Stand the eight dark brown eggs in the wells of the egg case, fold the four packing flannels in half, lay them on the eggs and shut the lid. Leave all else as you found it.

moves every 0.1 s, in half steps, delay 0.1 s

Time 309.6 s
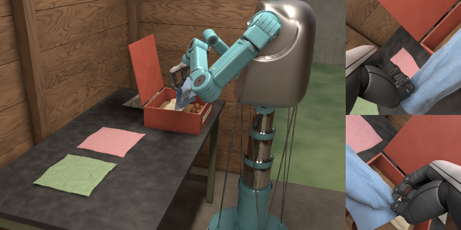C524 R527639696507600499403507525000t520542622i528552624m507546623e601628721 L511639648506600497592493462000t515454621i521450625m504447624e536612570

B497451501
B498456501
B498461501
B498466501
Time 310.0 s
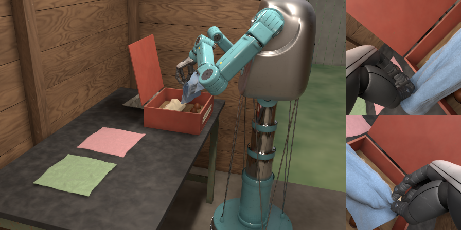C524 R535639717507600499403507525000t520542622i528552624m507546623e609628742 L519639669506600497592493462000t515454621i521450625m504447624e544612591

B499472501
B499478500
B499484500
B499490500
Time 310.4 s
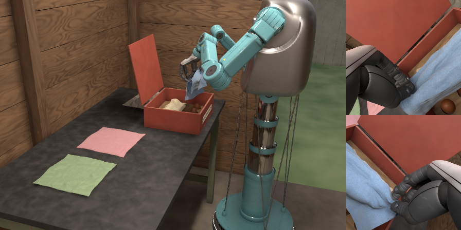C524 R540639729507600499403507524000t520542622i528552624m507546623e613628754 L524639681506600497592493462000t515454621i521450625m504447624e549612603

hold
hold
hold
hold
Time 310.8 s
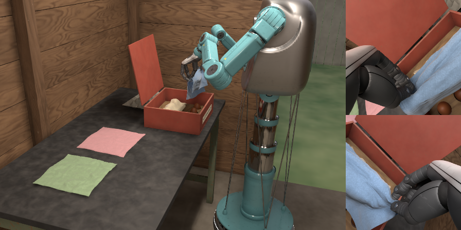C524 R540639731507600499403507524000t520542622i528552624m507546623e615628756 L525639683506600497592493462000t515454621i521450625m504447624e550612605

hold
hold
hold
hold
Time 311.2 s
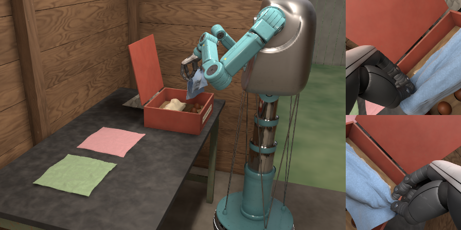C524 R540639731507600499403507525000t520542622i528552624m507546623e614628756 L525639683506600497592493462000t515454621i521450625m504447624e550612605

hold
hold
hold
hold
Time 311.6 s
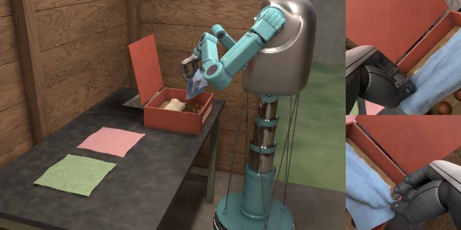C524 R540639731507600499403507524000t520542622i528552624m507546623e614628756 L525639683506600497592493462000t515454621i521450625m504447624e550612605

hold
hold
hold
hold
R502508498 L502508498
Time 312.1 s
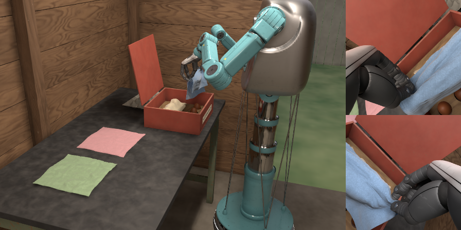C524 R540639731507600499403507524000t520542622i528552624m507546623e614628756 L525639683506600497592493462000t515454621i521450625m504447624e550612605

R507516497 L507518497
R513530495498500498500 L511532494498500498500
R518540493498498498500 L516542493
R522550492498498498500 L520550494499498496500
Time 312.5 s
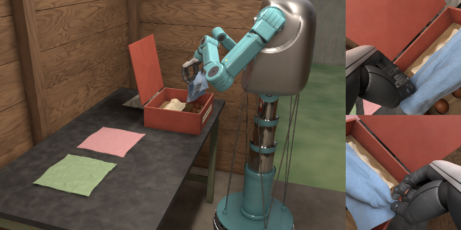C524 R542644730508600498403508524000t520542622i528552624m507546623e617629756 L526644682507600497592492462000t515454621i521450625m504447624e551614604

R522550492498500498500 L520552494
R518548493498500498500 L516550493498500498500
R511544494498500498500 L511548494498500498500
R507540497499500496500 L505544497499500496500
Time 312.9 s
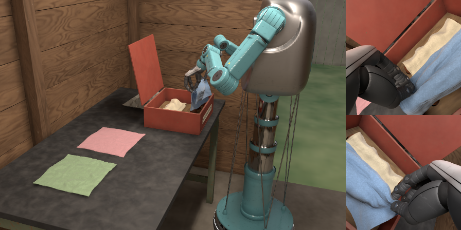C524 R547654728510599497403510524000t520542622i528552624m507546623e625631756 L530655681509599496592490463000t515454621i521450625m504447624e556617601

R504534499 L502542498
R502534500500500498500 L502540500500500498500
R502532500500500498500 L502540500500500498500
R502532498498500498500 L500538500498500498500e504502501
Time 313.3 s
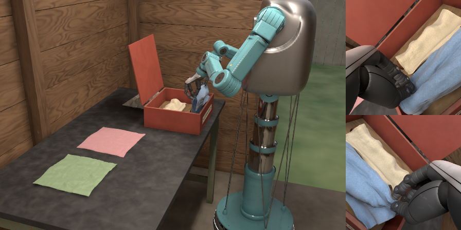C524 R547662728512599497404513524000t520542622i528552624m507546623e628631755 L531664680512599495592487463000t515454621i521450625m504447624e559619601

R502530498498500498500 L500536500498500498500e502502502
R500526500 L500530500
R500524500500500498500 L500528500500500498500
R498522502 L498526500498500498500
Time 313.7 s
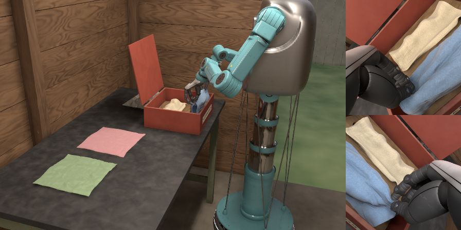C524 R548668728514599497404514524000t520542622i528552624m507546623e630632755 L531671680513599495592486463000t515454621i521450625m504447624e560620601

R493520503498500498500 L496524501498500498500
R485516505498500498500 L489520504498500498500
R478514506499500496500 L483516505499500496500
R474512507499500496500 L478512506
